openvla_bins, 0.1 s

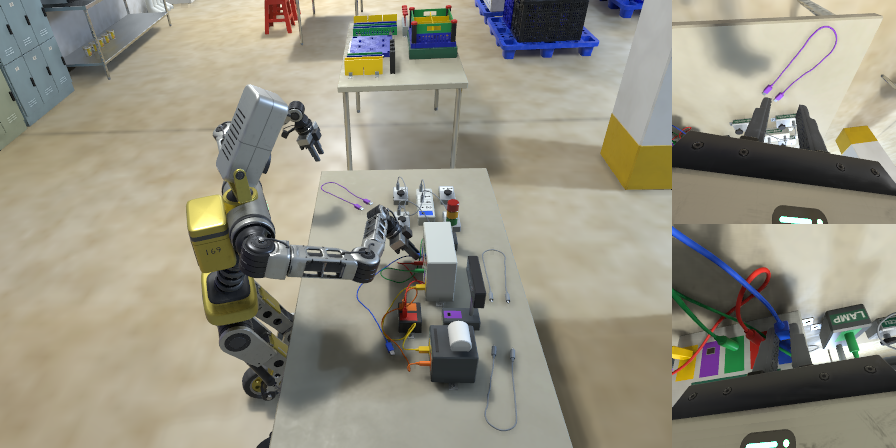R 278 104 1755, 66 63 41, 7 -60 80, 16. L -67 -271 1975, 38 68 63, 29 -73 62, 34. Base. Camera 1208, -7 -80 -60

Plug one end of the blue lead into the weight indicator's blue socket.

130 128 128 129 128 128 0 128 128 128 128 128 128 78 128 128 128
